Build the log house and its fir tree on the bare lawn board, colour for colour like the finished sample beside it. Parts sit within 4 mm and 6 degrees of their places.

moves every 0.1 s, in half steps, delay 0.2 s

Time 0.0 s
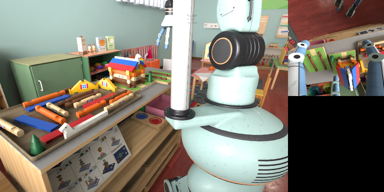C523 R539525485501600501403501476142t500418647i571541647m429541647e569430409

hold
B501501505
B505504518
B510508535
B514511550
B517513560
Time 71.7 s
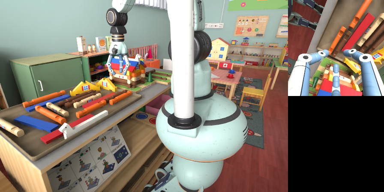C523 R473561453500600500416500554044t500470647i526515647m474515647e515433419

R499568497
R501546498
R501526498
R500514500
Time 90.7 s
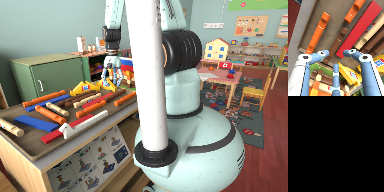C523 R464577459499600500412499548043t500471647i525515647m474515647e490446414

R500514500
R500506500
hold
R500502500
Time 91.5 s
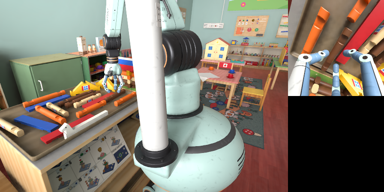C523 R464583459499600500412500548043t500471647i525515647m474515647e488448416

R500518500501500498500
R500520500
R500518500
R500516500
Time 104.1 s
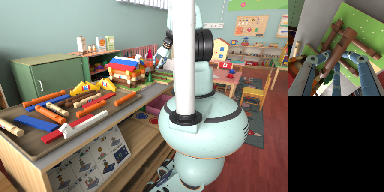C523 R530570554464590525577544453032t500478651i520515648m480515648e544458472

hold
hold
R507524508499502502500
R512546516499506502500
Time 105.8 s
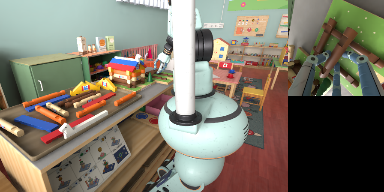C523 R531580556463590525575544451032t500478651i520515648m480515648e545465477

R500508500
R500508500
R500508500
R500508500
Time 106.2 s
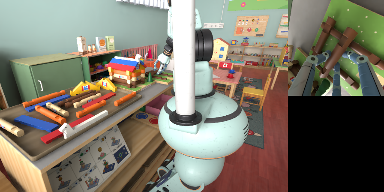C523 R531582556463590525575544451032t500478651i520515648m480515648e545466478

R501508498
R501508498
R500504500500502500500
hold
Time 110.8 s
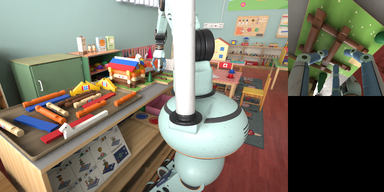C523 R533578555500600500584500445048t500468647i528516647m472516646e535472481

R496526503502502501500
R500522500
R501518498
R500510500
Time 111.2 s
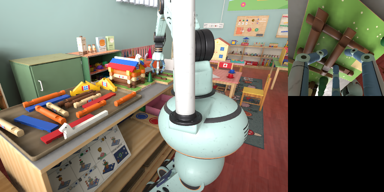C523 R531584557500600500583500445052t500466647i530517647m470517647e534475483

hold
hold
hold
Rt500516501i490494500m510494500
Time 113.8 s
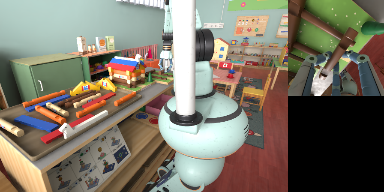C523 R546579547500600500584500446027t500480648i519511646m481511646e541465477

R500508500i503499502m496499503
Rt500517495i503493501m496492501
Rt500516494i503486499m497485498
R500500500t500516494i502482497m499481495
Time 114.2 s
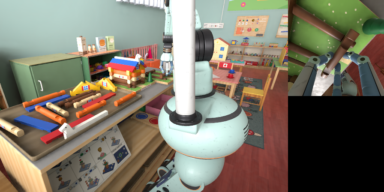C523 R546583547500600500584500446030t500485650i519518648m480518649e541466478

hold
hold
R502502496500496500500i501494498m501495498
R505504496500494500500i501492497m502493498
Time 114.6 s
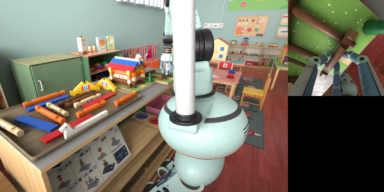C523 R546583547500600500584500446029t500482652i519514648m479514647e541466478

R504504497500496500500i501490496m503491497
R502504501i501485496m503486497
R500506500i500482496m503482496
R500508500i498480496m503479495
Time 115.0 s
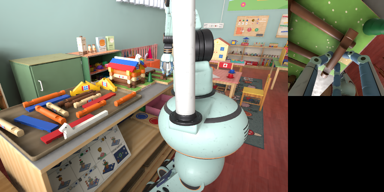C523 R547583546500600500586500448029t500483652i520515646m480516647e541466478

R500508500
R499510502
R499512502
R499514502i500498501m501498500
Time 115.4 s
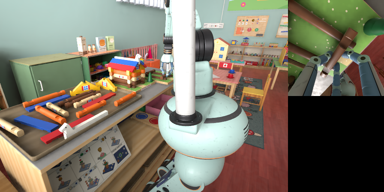C523 R547584546500600500586500448028t500481652i520513646m480513647e541467478

Rt500521492i501496500m501499499
Ri502494501m502498499
Ri502489499m503494498
Ri503484498m503490497
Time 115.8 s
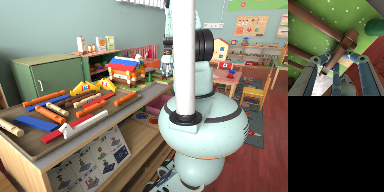C523 R547586546500600500586500448029t500483652i519516647m479515647e541468479

Rt500513495i500489498m503491498
R503504499498498499500t500505499i500496500m501497500
Rt500499499i501501500m499501500
Rt500498499i503503500m497503500
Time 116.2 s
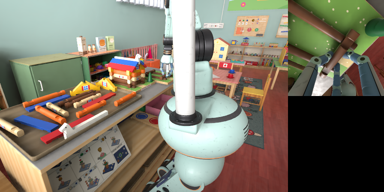C523 R547586546500600500586500449029t500483652i519516647m480515647e541468479

R501502498t500496499i506503500m495504500
Rt500480495i516506499m485507499
Rt500482494i512502500m490503500
Rt500491495i505499499m496499499
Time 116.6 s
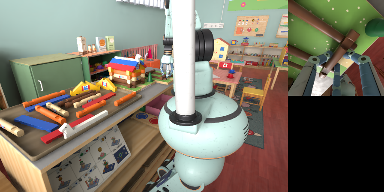C523 R547586546500600499586499449037t500479651i523519647m476518647e541468479

Rt500502499i497495500m504496500
R503500499t500506501i494495500m506495500
R504500497t500504500i495496500
R504500497
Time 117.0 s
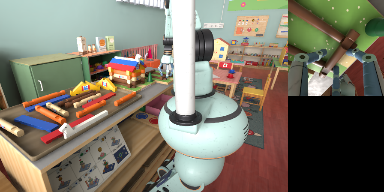C523 R547586546500600499586499449052t500467647i530518647m471518647e541468479

R504496497
R504484497
R503468499
R500444500
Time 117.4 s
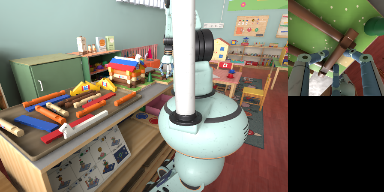C523 R548584545500600500586499449044t500470646i526515647m474515647e542467478

R497420501
R495404497
R494396494
R490392493500494500500
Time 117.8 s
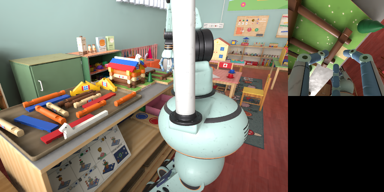C523 R548571545500600500586499449044t500470646i526515647m474515647e541458472

R487392491500486500500
R480398487500476500500
R477404483497468501500
R475418480497464501500
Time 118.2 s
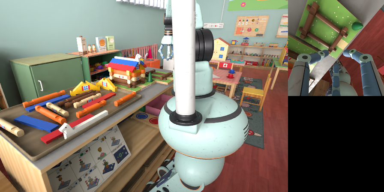C523 R545547543501600500590500455044t500470646i526515647m474515647e540448462

R470432479500462500500
R464442474500462500500
R462452470499464502500
R457462466499464502500
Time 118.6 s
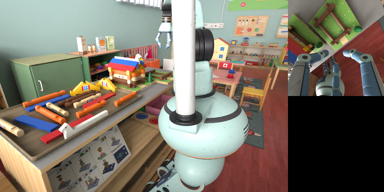C523 R539530539501600500598499482044t500470646i526515647m474515647e538442454

R450470462500462500500
R448484458498462499500
R446496457498464499500
R446506457499464502500
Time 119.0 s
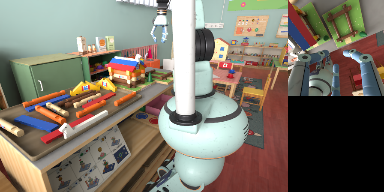C523 R529522531501600501599499510044t500470646i526515647m474515647e535438445

R446512457499462502500
R446514457499462502500
R446516457500462500500
R446516457500464500500
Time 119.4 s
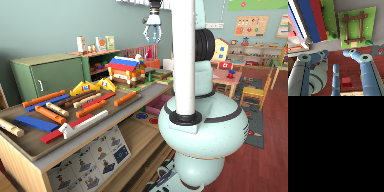C523 R517524521501600500592500538044t500470646i526515647m474515647e531435438

R444516456499464502500
R446514457499464502500
R448514458499462502500
R446516457500462500500
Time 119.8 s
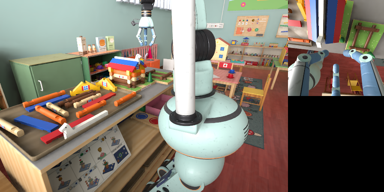C523 R503527510500600500576500565044t500470646i526515647m474515647e529433433

R446516457500462500500
R448516458499464502500
R446516457499464502500
R446514457499462502500
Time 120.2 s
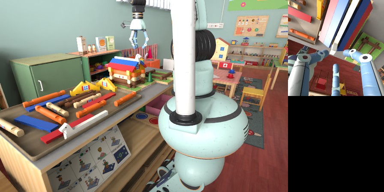C523 R491531501500600500554500584044t500470646i526515647m474515647e526433429

R446514457499462502500
R446516457500464500500
R448516458500464500500
R446516457499462502500
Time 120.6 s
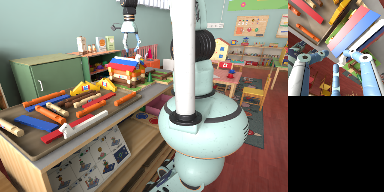C523 R481534492500600500531500595044t500470646i526515647m474515647e524433427

R446516457499462502500
R446516457500462500500
R447514460500464500500
R445514459499464502500
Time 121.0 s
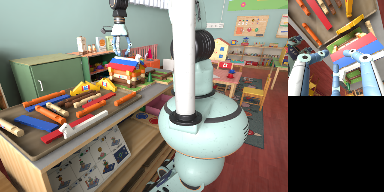C523 R469537483500600500502500600044t500470646i526515647m474515647e520433426

R446516457499462502500
R448516458499462502500
R450514462499466502500
R469508477500480500500
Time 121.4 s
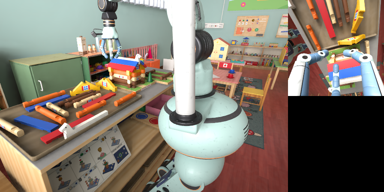C523 R455541472500600500470500595044t500470646i526515647m474515647e515435425

R490504493
R501500498499498502500
hold
hold
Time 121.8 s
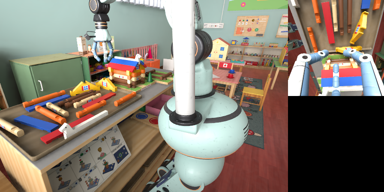C523 R451543469500600501462500592044t500470646i526515647m474515647e513436425

R475508482500486500500
R453516465500470500500
R445522459500462500500
R448526458500460500500
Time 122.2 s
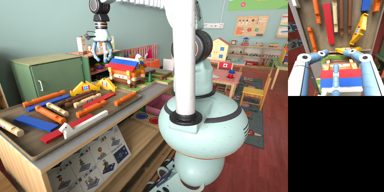C523 R448543466500600500454500589044t500470646i526515647m474515647e510437425

R449532459500462500500
R449540459500464500500
R447556460499464502500
R447570460499468502500
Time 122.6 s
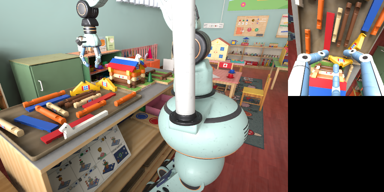C523 R436550457500600501430500572044t500470646i526515647m474515647e501442425

R454586464499476502500
R467594473499486502500
R481586485500494500500
R490572493
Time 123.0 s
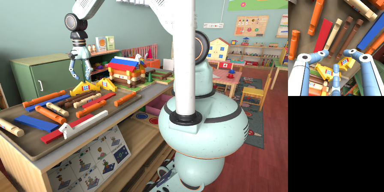C523 R425567449500600500417500555044t500470646i526515647m474515647e488451426

R497550496
R500530500501500503500
R502516501
R500508500
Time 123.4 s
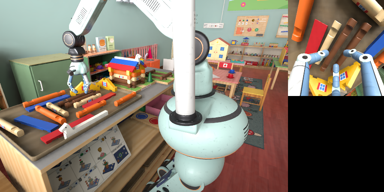C523 R423581447500600500416500554044t500470646i526515647m474515647e482458427

hold
R500500500
hold
hold
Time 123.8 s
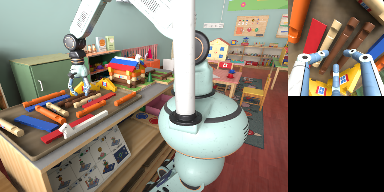C523 R423582447500600500416500554044t500470646i526515647m474515647e482458427

hold
R496514503t500502500i496497499m504498499
R495526504t500511497i485491494m515491494
R496528503t500504499i495497498m506497498
R500520500t500513495i485491493m515491493
R500516500t500497502i506504503m494503503
